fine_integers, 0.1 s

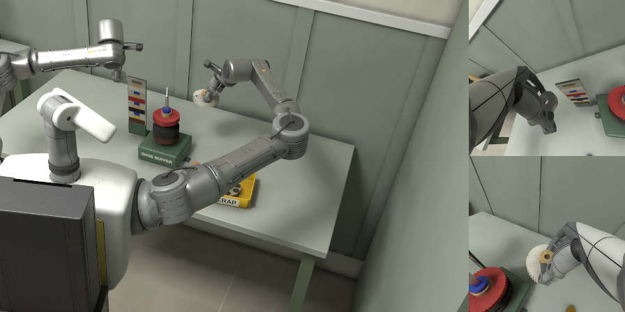R 752 -266 968, 5 46 -88, 99 -12 0, 16, tips 16 28 122, 18 72 123, 7 49 68, -12 46 60. L 703 28 1029, 0 0 -100, -98 -20 0, 26, tips 15 -20 122, 17 -77 124, 7 -49 68, -11 -47 60. Base. Camera -850 -347 1929, 80 -2 -60, 5 -99 10
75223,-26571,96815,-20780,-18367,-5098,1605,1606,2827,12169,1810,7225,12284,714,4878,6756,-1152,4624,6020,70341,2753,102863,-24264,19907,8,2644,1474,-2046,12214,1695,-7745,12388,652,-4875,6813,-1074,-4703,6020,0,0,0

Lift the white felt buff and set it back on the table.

76640,-29154,92268,-22049,-17225,-5363,95,1683,4035,11868,2001,6001,11858,716,4839,6782,-1154,4603,6043,70356,2729,102896,-24266,19907,13,1175,1773,-3141,12018,1880,-6564,12008,653,-4883,6815,-1072,-4710,6018,1,-2,1
